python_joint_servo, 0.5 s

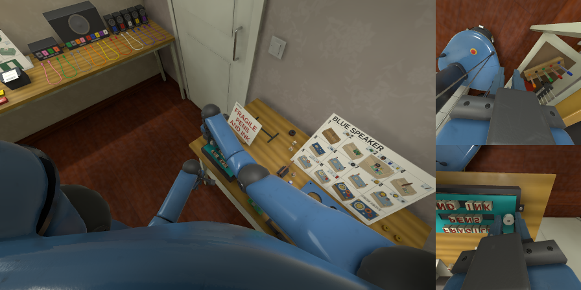R joints -36 39 53 0 -92 -117, 548 121 831, 0 0 -100, 47 88 0, 29. L joints -10 -11 98 0 -86 79, 356 167 697, 0 0 -100, 93 -36 0, 20. Torso joints 676. Base. Camera 97 12 1585, 50 9 -86, 17 -98 0
right.servo_j([-0.622, 0.681, 0.923, 0.001, -1.600, -2.035])
right.gripper.move(0.029)
left.servo_j([-0.177, -0.199, 1.708, -0.003, -1.506, 1.385])
left.gripper.move(0.020)
torso.move(0.676)
base.move(0.000, 0.000, 0.000)

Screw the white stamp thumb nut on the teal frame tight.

right.servo_j([-0.622, 0.684, 0.918, 0.002, -1.601, -2.873])
right.gripper.move(0.019)
